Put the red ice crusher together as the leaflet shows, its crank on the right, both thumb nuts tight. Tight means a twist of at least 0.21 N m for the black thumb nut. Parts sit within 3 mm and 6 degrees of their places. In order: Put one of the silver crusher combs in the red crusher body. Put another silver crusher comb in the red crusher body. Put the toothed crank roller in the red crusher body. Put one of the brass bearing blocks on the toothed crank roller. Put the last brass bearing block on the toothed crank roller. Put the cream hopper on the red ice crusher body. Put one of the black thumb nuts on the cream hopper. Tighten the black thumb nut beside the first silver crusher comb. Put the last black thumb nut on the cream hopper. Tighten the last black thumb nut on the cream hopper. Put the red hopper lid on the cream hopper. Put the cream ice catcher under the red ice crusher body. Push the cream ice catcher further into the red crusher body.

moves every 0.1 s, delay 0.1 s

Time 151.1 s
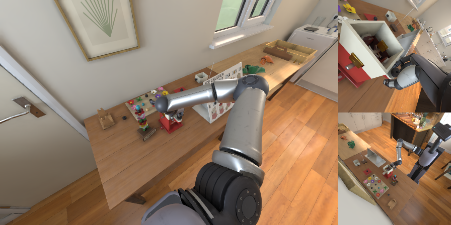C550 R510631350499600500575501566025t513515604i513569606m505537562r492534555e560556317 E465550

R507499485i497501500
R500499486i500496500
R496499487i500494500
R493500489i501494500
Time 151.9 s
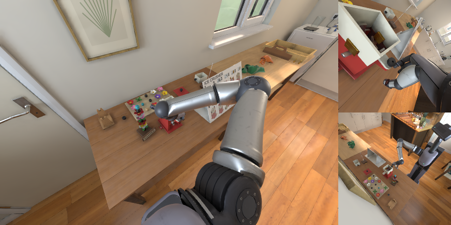C550 R509631344500600499576500566024t513515604i511566605m505537562r492534555e558556319 E465550

Ri503491500
Ri502495500
hold
Ri500502500
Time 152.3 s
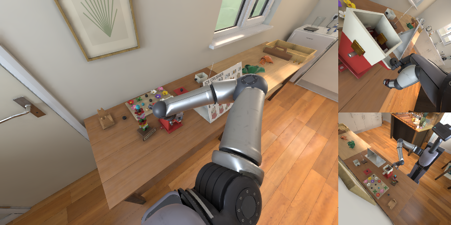C550 R508630344500600500575501566019t513515604i514556604m505537562r492534555e558556319 E465550

Ri500504501
R497500501i500506501
R495500502i499507501
R493500504i499507501
R493501505i499508501
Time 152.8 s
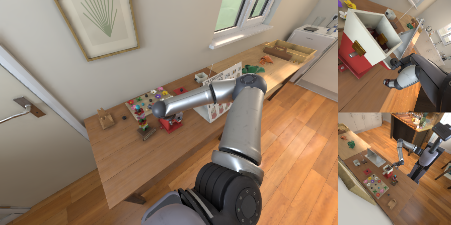C550 R506630345500600500575500566020t513515604i513559605m505537562r492534555e556555320 E465550

R494501507i500508501
R496501507i500508501
R497501508i500509500
R499501508i500509500
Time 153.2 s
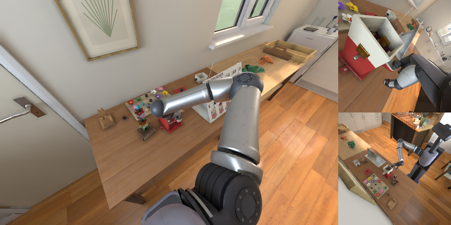C550 R505631347500600500575500566021t513515604i513560605m505537562r492534555e555555320 E465550

R501500508i500510500
R502500508
R504500507i499511500
R506500506
